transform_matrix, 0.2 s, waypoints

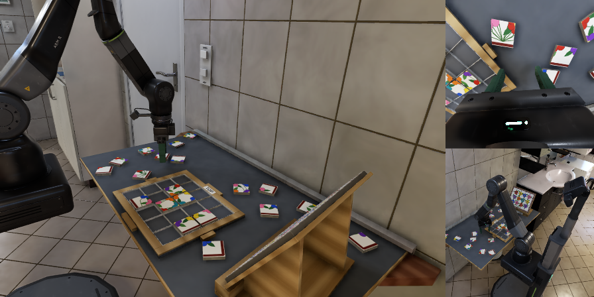R 481 -32 78, 0 -1 -100, 46 89 -1, 65. Base. Camera 98 -869 500, 56 72 -40, 80 -60 4
matrix: -0.885 0.465 -0.003 0.481 0.465 0.885 -0.008 -0.032 -0.001 -0.009 -1.000 0.078; gripper: 0.065
base: 0.000 0.000 0.000

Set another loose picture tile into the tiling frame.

matrix: -0.822 0.569 -0.001 0.503 0.569 0.822 0.000 0.020 0.001 -0.001 -1.000 0.067
